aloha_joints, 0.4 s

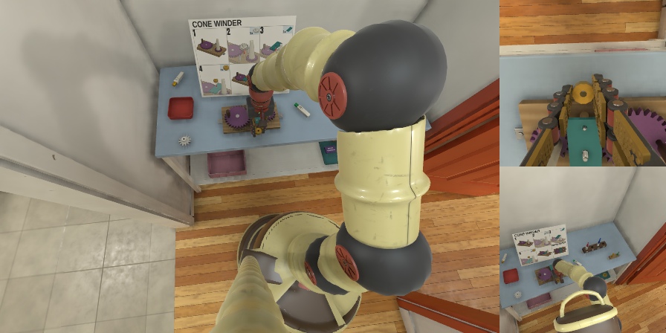R joints -32 10 29 100 0 42 12, 469 273 61, 0 -1 -100, -35 94 -1, 25. Torso joints 42. Camera 28 206 787, 35 8 -93, 23 -97 0
[-0.559, 0.171, 0.509, 1.737, -0.007, 0.731, 0.203, 0.19, 0.042]

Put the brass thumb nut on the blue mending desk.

[-0.556, 0.205, 0.545, 1.739, 0.003, 0.651, 0.193, 0.32, 0.042]
